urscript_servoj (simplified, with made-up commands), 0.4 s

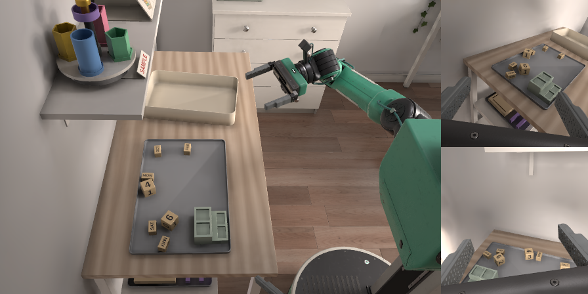R joints 37 68 -2 142 -122 62 31, 509 -282 404, 91 37 -18, 39 -91 14, 110. L joints 27 61 -15 125 -94 44 -9, 571 239 254, 62 -72 -30, -76 -66 1, 110. Torso joints 568. Base. Camera 644 520 1060, -3 -67 -75, -100 1 4
right: servoj([0.6396, 1.1867, -0.0400, 2.4710, -2.1262, 1.0755, 0.5410])
right: rq_move(0)
left: servoj([0.4799, 1.0677, -0.2688, 2.1758, -1.6489, 0.7731, -0.1514])
left: rq_move(0)
set_torso([0.568])
set_base([0.000, 0.000, 0.0000])

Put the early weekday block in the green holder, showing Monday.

right: servoj([0.6419, 1.1865, -0.0404, 2.4732, -2.1257, 1.0769, 0.5421])
left: servoj([0.4766, 1.0704, -0.2659, 2.1772, -1.6472, 0.7715, -0.1522])
set_base([0.035, -0.107, 0.0130])
